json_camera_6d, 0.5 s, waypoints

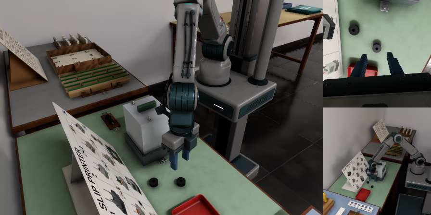R 56 161 680, 2 84 55, 70 -40 59, 44. Base. Camera 610, -2 -83 -55
{"arm": {"position": [0.056, 0.161, 0.680], "rotation": [-0.715, -0.371, 0.593, 0.699, -0.401, 0.592], "gripper": 0.044}, "base": [0.000, 0.000, 0.000]}

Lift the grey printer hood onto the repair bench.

{"arm": {"position": [0.013, 0.046, 0.675], "rotation": [0.119, -0.547, 0.828, 0.993, 0.044, -0.113], "gripper": 0.042}, "base": [0.000, 0.000, 0.000]}
